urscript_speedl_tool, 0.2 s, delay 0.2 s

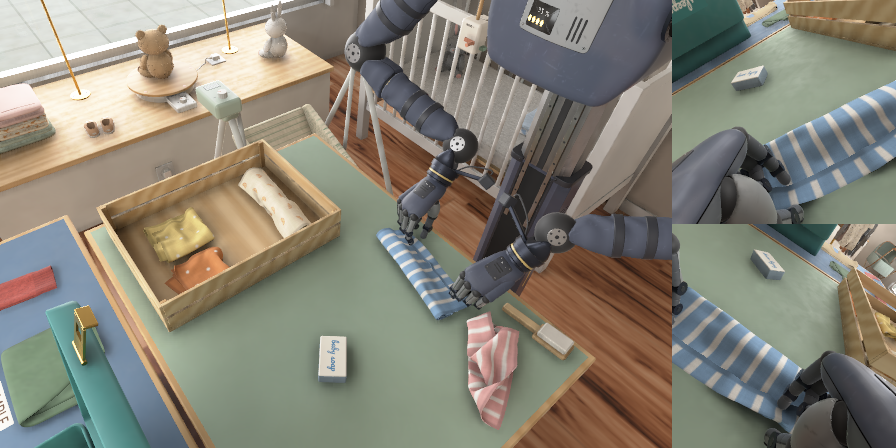R 211 783 712, 3 99 -12, -84 -4 -54, 11, tips 15 28 124, 15 65 125, 7 44 74, -10 41 66, -21 39 59. L 286 784 564, -15 97 19, 88 4 48, 12, tips 15 -28 125, 15 -65 125, 7 -43 75, -10 -40 66, -22 -39 59. Base. Camera 1604, 2 72 69, 100 -3 0

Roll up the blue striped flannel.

speedl(in_tool([0.002, 0.012, -0.039, -0.18, 0.12, 0.15]), a=5) # right
rq_move(162) # right
set_thumb([0.000, -0.019, 0.000]) # right
set_index([0.000, 0.017, 0.000]) # right
set_middle([0.000, 0.000, 0.000]) # right
set_ring([0.000, 0.000, 0.000]) # right
set_little([0.000, 0.000, 0.000]) # right
speedl(in_tool([0.013, -0.013, -0.037, 0.14, 0.00, 0.01]), a=5) # left
rq_move(162) # left
set_thumb([0.000, 0.019, 0.000]) # left
set_index([0.000, -0.020, 0.000]) # left
set_middle([0.000, 0.000, 0.000]) # left
set_ring([0.000, 0.000, 0.000]) # left
set_little([0.000, 0.000, 0.000]) # left
set_base([0.000, 0.000, 0.00])
